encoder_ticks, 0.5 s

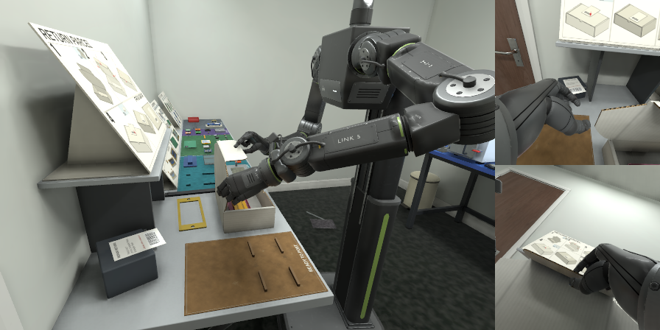R joints 3 12 -54 100 -114 -29 128, 438 101 1074, 77 54 -34, 37 6 93, 1, tips 12 33 103, 13 56 107, 5 38 53, -8 36 47, -18 35 43. L joints -16 74 -16 113 18 -17 109, 469 331 1037, 35 -62 -70, -88 -48 -1, 18, tips 13 -18 105, 13 -61 105, 5 -36 63, -8 -34 56, -18 -33 50. Torso joints 908. Base. Camera 462 912 1326, -6 -93 -35, -100 6 2
2078,2179,1431,3181,756,1716,3501,1,12,33,103,13,56,107,5,38,53,-8,36,47,-18,35,43,1865,2894,1871,3335,2252,1850,3290,18,13,-18,105,13,-61,105,5,-36,63,-8,-34,56,-18,-33,50,908,0,0,2048

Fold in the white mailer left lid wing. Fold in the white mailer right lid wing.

1991,2226,1497,3462,1498,1701,2846,18,12,19,104,13,62,105,5,36,60,-8,33,52,-18,33,48,1872,2891,1866,3336,2253,1845,3287,18,13,-19,105,13,-61,105,5,-36,63,-9,-34,56,-18,-33,50,909,0,0,2048
